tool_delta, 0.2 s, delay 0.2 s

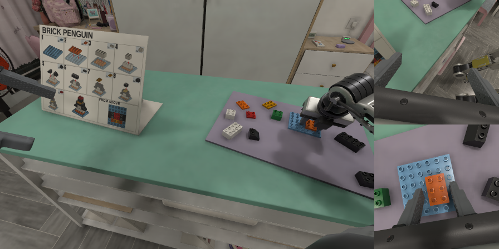R 408 379 427, 24 86 45, 88 0 -47, 44. L -241 173 219, 75 62 24, 25 7 -97, 110. Base. Camera 410, 0 67 75, 100 0 0

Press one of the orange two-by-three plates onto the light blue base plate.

R515500484 L500500500 B500500500
